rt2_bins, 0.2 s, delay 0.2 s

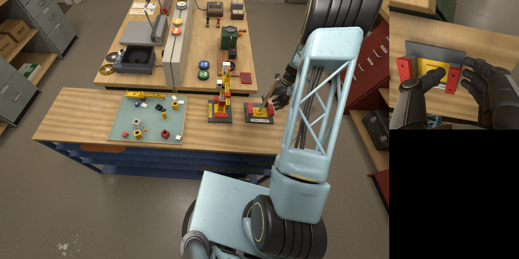R 744 -55 890, -2 5 -100, 33 -94 -5, 38, tips 0 -32 175, 30 28 178, 0 29 178, -30 29 178. Base. Camera 4 222 1701, 47 13 -87, 28 -96 0

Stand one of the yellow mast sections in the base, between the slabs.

0 135 130 143 128 128 128 192 128 128 128 128 128 128 128 128 128 128 128 128 128 128 128
